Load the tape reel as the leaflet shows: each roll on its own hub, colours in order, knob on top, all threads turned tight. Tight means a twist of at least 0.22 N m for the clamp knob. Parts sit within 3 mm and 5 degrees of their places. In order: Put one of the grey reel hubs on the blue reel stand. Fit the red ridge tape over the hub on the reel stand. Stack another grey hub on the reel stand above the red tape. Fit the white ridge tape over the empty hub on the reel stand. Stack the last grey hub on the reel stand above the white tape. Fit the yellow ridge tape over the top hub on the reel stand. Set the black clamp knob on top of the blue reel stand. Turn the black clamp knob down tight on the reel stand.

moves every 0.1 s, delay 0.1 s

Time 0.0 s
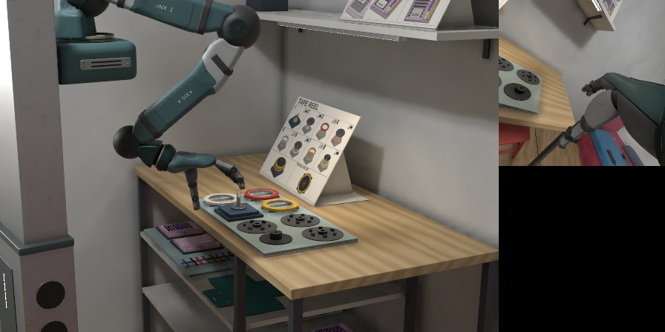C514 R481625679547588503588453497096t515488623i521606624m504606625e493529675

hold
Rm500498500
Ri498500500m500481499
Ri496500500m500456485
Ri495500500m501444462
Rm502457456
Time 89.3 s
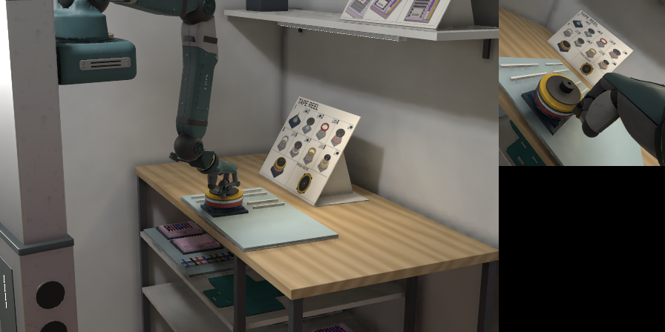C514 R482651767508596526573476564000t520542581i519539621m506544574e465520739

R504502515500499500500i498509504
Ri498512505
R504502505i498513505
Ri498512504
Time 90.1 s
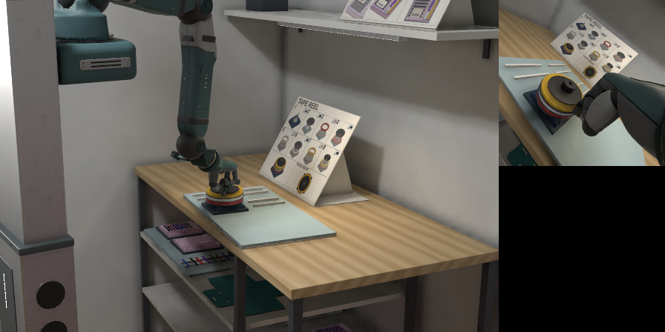C514 R483651770508596526572477566000t521544580i519540622m506544574e464519740

R500486507501499499500i497518505
R495488510501498500500i499505501
R494494510500498500500i500498500
R496502507500498500500i501494499
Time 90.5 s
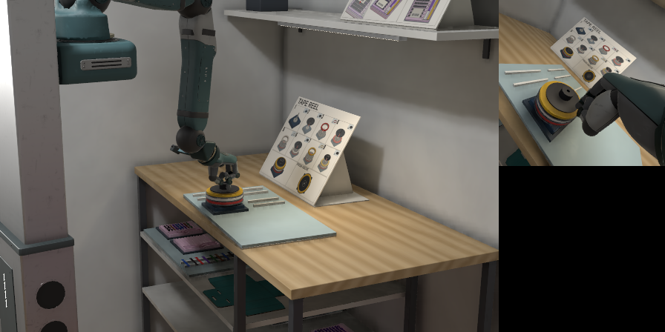C514 R482646774508596527570476567000t521544580i516556627m506544574e463515742

R498505504
Ri501494498
hold
hold
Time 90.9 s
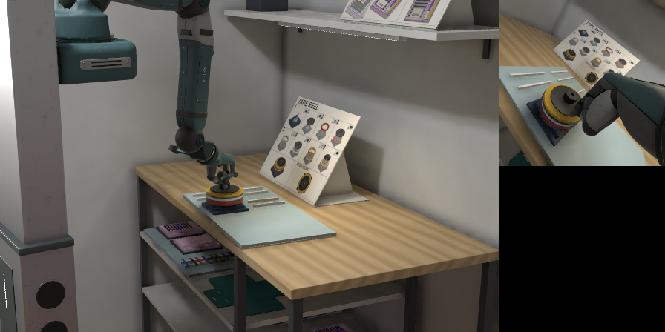C514 R481648775508596527569476568000t521544580i517551625m506544574e462516742

R498502500i500498500
R496505500500499500500i500498500
R495506500i500499500
R494505501500499500500
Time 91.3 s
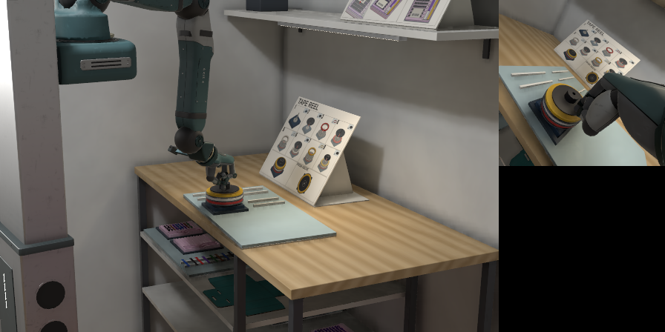C514 R480649775507596527569476568000t521544580i517547624m506544574e461518742

R490503504500498500500
R486503507500496500500i500502501
R486503512500496500500
R488503515500496501500
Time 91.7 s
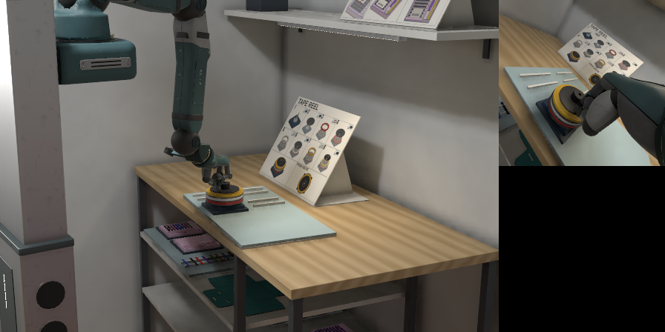C514 R476649777507596527567475570000t521544580i517546624m506544574e459518744

R493503518499496501500
R497503519i499504501
R502503519500498500500
R506503518
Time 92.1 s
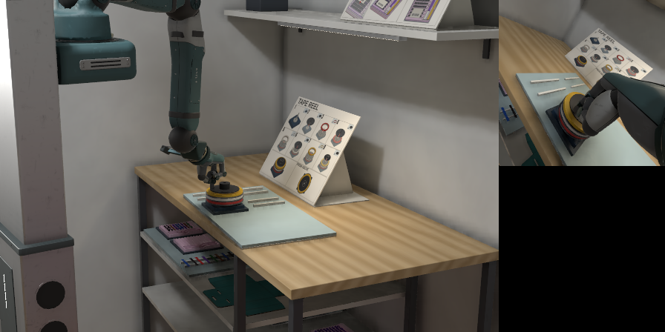C514 R473649784505596527563476574000t521544580i518544623m506544574e455518747

R511503516500500500500i499507502
R514503512500501500500i498508502
R517503508500502500500i499505502
R518503504500503500500i499506502
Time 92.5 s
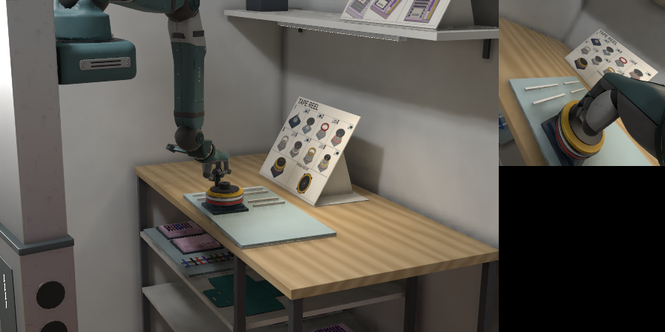C514 R477649790505596527563476574000t521544580i518546624m506544574e455518746

R519503499500504500500
R518503495500504500500i499507502
R516503491500504500500i499507502
R515503487499504500500
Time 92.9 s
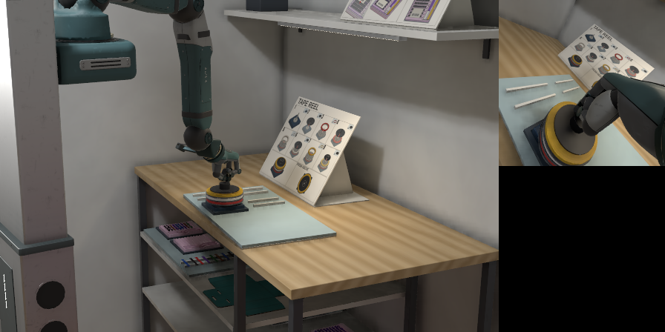C514 R485649790507596527567475570000t521544580i517547624m506544574e459519743

R511503483499504500500i499507502
R507503482500504500500
R502503481
R498503481499502500500i499505501
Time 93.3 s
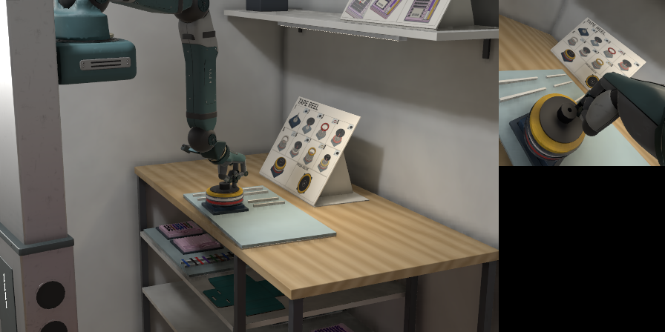C514 R489649784508596527570475567000t521544580i517549625m506544574e462518742

R493503481i499503501
R490503484
R492503490i499501500
hold
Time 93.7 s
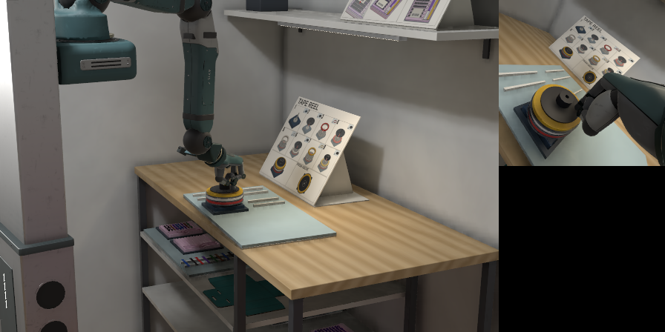C514 R486649777508596527571475566000t521544580i516553626m506544574e463518741

hold
Ri500498499
hold
Ri500497499
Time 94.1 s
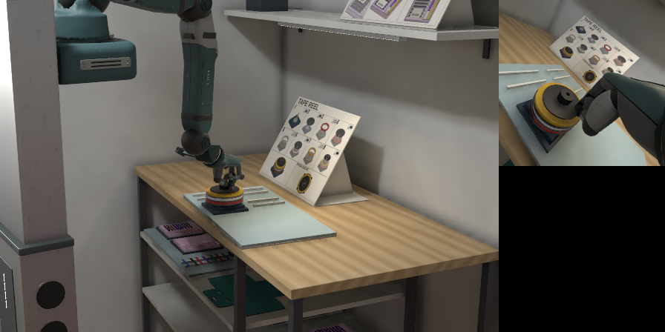C514 R486649776508596527571475566000t521544580i517551625m506544574e463518741

hold
hold
R495503498i499501500
R489503495500499500500i499502500
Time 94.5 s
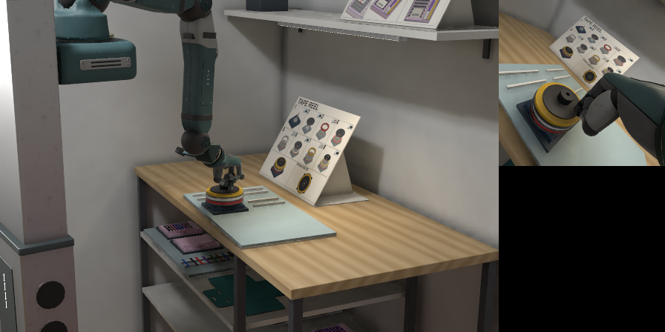C514 R486649776508596527571475566000t521544580i517548624m506544574e463518741

R485503496500498500500
R483503499499497501500i499502500
R483503502499497501500
R483503506500496500500
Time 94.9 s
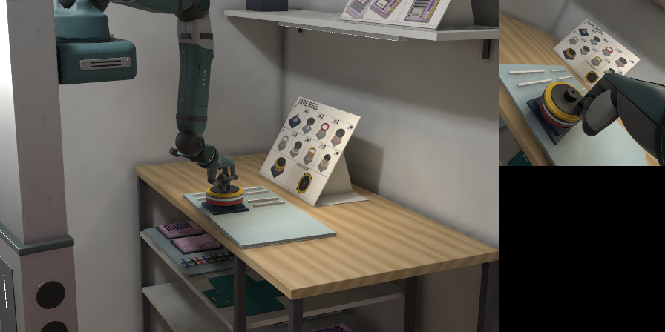C514 R480649775507596527569476568000t521544580i517547624m506544574e461518743

R485503509500496500500i499502500
R488503511500496501500
R491504512500497501500
R494504512500497500500i499503500
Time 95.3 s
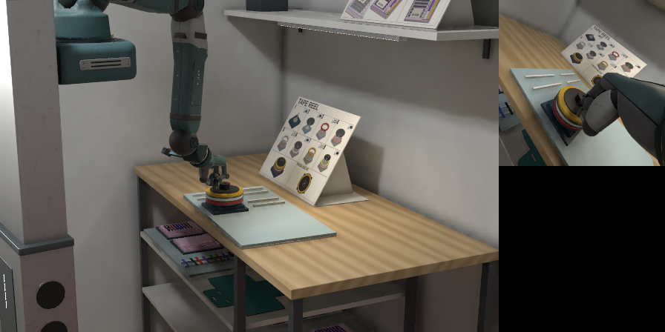C514 R474649779506596527565475572000t521544580i518545624m506544574e457518745

R496504511i499506501
R498504511
R499504508499499501500i499507502
Ri498509502
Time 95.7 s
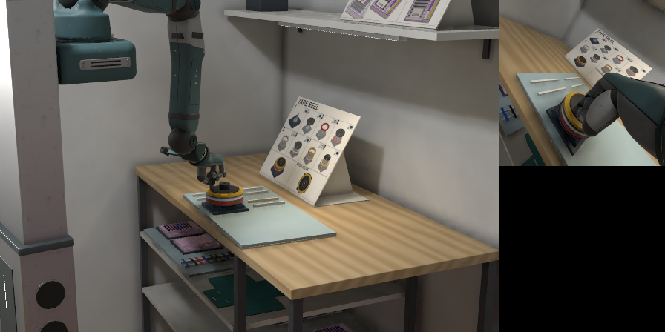C514 R473650783505596528563475573000t521544580i518544623m506544574e456518746

R500504502i498510502
R500504501500500500500i498510502
Ri498509502
Ri498509502
R501503506i498510502
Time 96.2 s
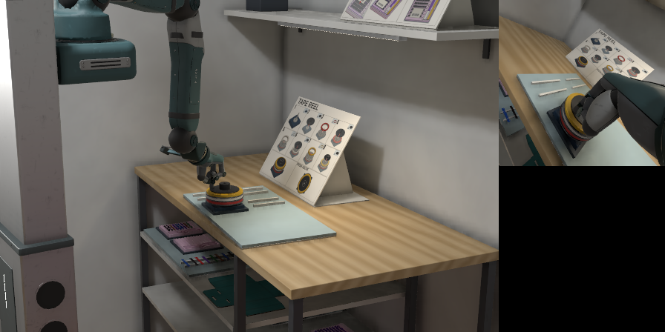C514 R473649783505596527563476574000t521544580i518545624m506544574e455518746

R502501512500499500500
R506500517i498511502
R511499517i498511502
R515498513500501500500i498510502
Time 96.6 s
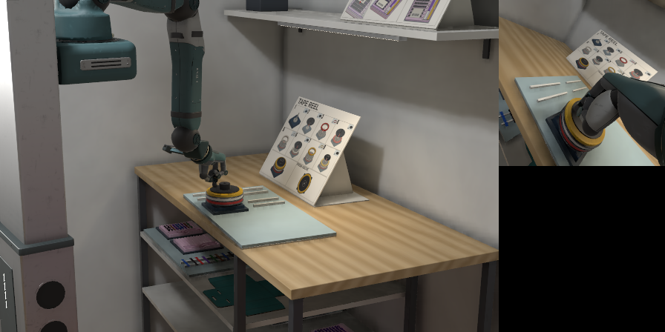C514 R475649789505596527562476574000t521544580i517551625m506544574e455518747

R517499508500502500500i499504501
R514502504500502500500i500497499
R509506502i501495499
R505507500500501500500i501496499
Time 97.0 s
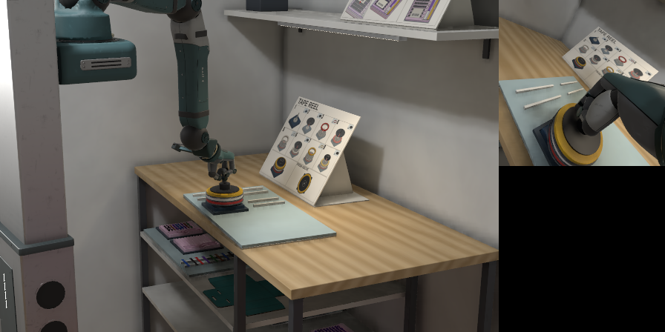C514 R480649792506596527564476573000t521544580i517551625m506544574e456518746

R504509498i500498500
R505510497499501501500
R505511496499501501500
R505511496499501501500i500498499
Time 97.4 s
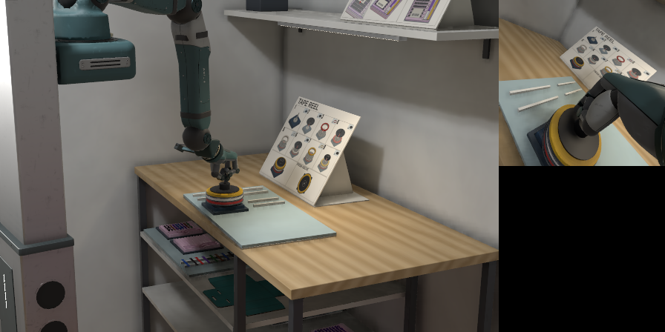C514 R483649792507596528565474572000t521544580i517547624m506544574e457520745

R504511495i500499500
R504511495498501501500
R504511495i500499500
R503511495499501501500i499503501
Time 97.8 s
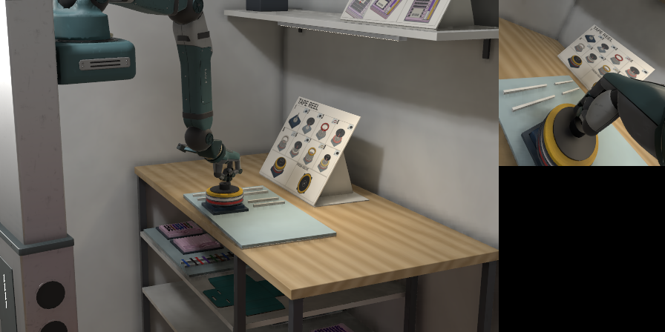C514 R485649792507596528566475571000t521544580i518545624m506544574e458520744

hold
hold
Ri499504501
Ri499504501
R502510497
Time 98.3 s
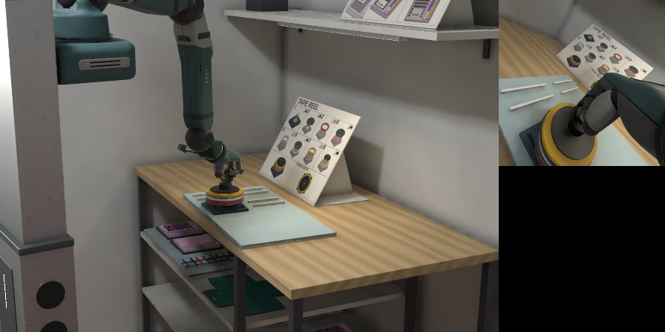C514 R485650791507596528566474570000t521544580i518545624m506544574e458520744

R504510495498501501500i499503501
R505510494i499506502
R505510494499501501500
R504510494499501501500
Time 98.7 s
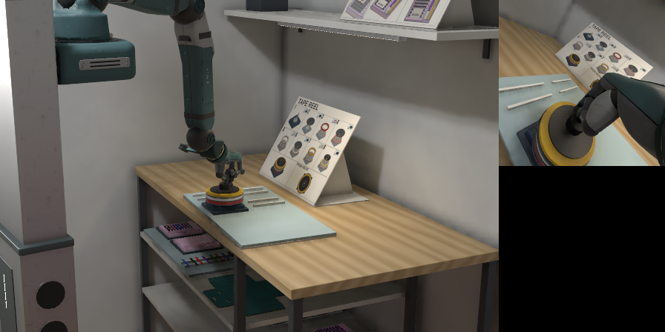C514 R486650790507596528567475570000t521544580i518545624m506544574e459520743

R504510494499501501500
R504510494
Ri498506502
Ri498507502
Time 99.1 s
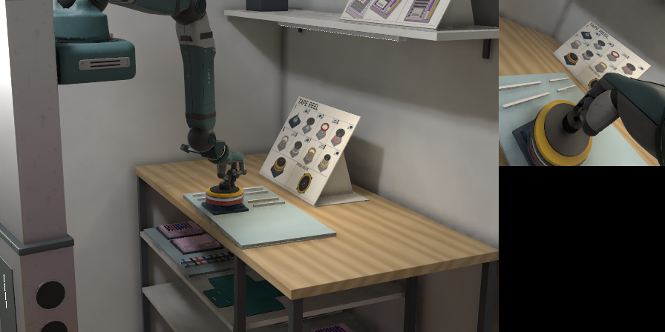C514 R488650789508596528568474569000t521544580i518546624m506544574e460520743

hold
hold
hold
R503510495499501501500i498507502
R504510494
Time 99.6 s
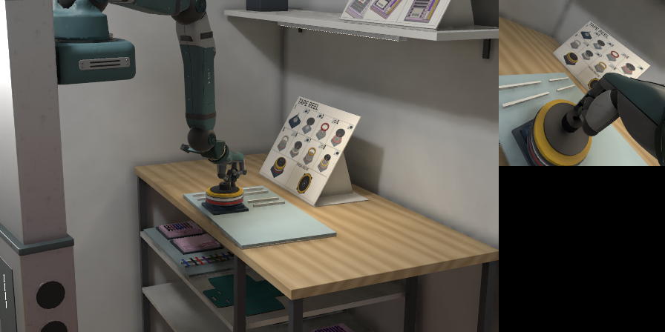C514 R488649789508596528568474569000t521544580i517547624m506544574e460520743

R504510493
R503511493498501501500
R503511493
R503511492499501501500
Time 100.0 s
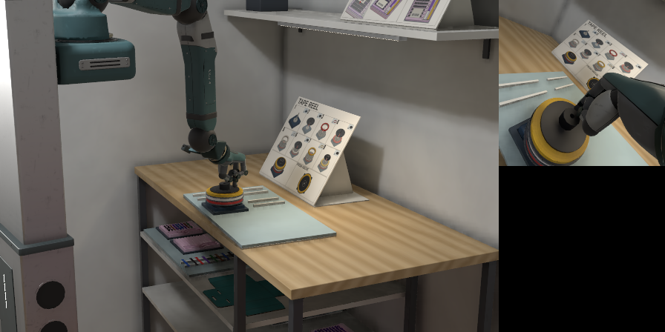C514 R488649788508596528569474568000t521544580i517549625m506544574e461520742

R503511492499501501500
R501501501500500500500
R501501503i499505501
Ri499503501
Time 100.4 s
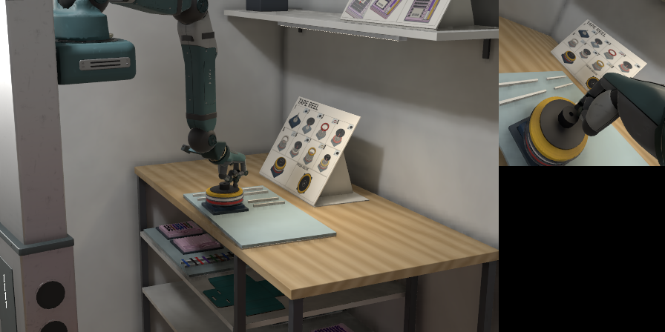C514 R489650788508596528569474568000t521544580i516552626m506544574e461520742

Ri500498499
R499500499i500498499
Ri500497499
R499500501499499500500i500497499
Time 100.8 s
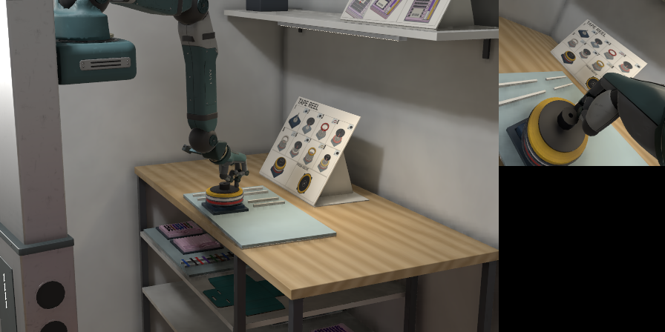C514 R489650788508596528569474568000t521544580i517551625m506544574e461520742

R493499506498498501500
R488498510498497501500i500497499
R485499509499496501500
R486501507500497500500
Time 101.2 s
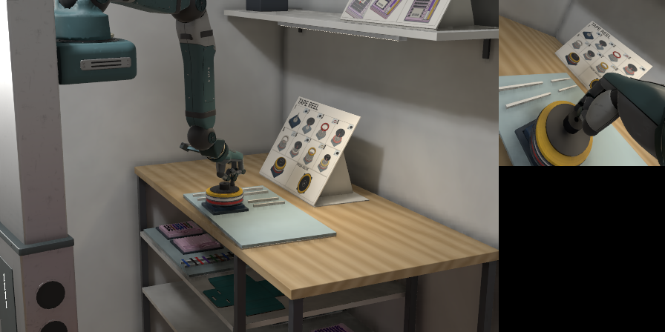C514 R485649791506596526566476571000t521544580i517548624m506544574e459518744

R491505503
R497508501
R499511500i500503501
R500513499i500503501
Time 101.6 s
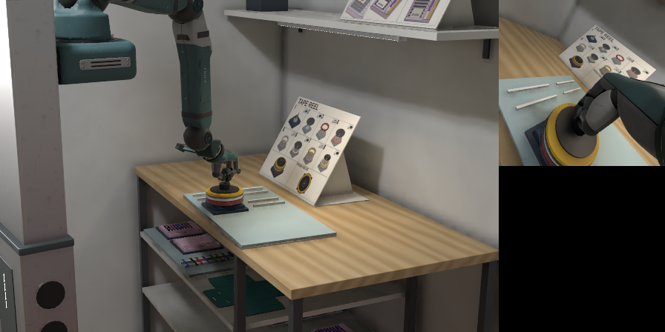C514 R483649792506596528565475572000t521544580i517547624m506544574e458519745

R502513498
R504513498498501501500
R505513497
R505513495499502501500i499505502
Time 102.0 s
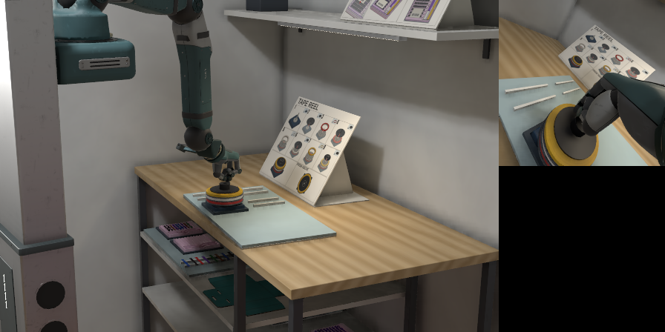C514 R484649792507596528565475571000t521544580i518545623m506544574e458520744

R505513494
R505513494i498505502
R503513495498501501500i499504501
hold
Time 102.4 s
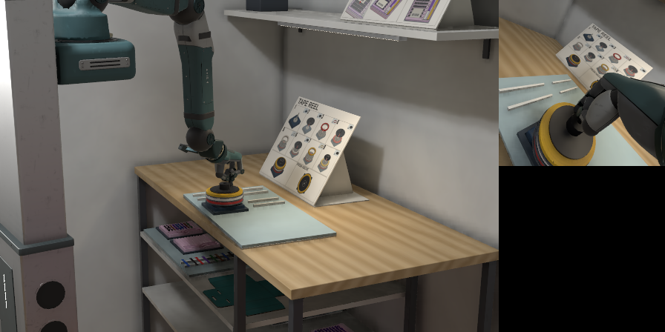C514 R486649791507596528566474570000t521544580i517547624m506544574e459520744

Ri499501500
Ri499502501
R501513496
R502514496i499502500
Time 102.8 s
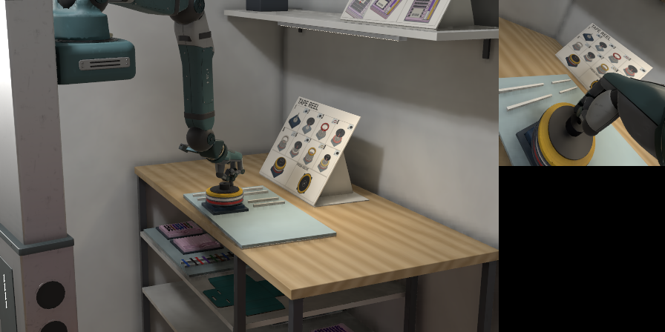C514 R486649791507596528567474570000t521544580i517546624m506544574e459520744

R503515496
R504516494498501501500i499502500
R504516492i499503501
R504516491498501502500i499502501
